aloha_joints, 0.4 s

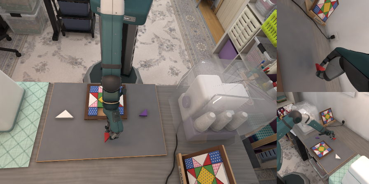R joints -18 59 85 -7 -34, 709 200 73, 27 -27 -93, 72 70 0, 8, tips 15 30 124, 15 64 125, 6 43 69. Torso joints 642. Base. Camera 937 280 782, -56 -1 -83, -23 96 14
[-0.308, 1.038, 1.482, -0.121, -0.592, 0.08, 0.015, 0.030, 0.124, 0.015, 0.064, 0.125, 0.006, 0.043, 0.069, 0.642, 0.000, 0.000, 0.000]

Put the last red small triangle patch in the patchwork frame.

[-0.278, 0.892, 1.844, -0.319, -0.569, 0.00, 0.016, 0.035, 0.123, 0.016, 0.060, 0.124, 0.006, 0.043, 0.070, 0.641, 0.000, 0.000, 0.000]
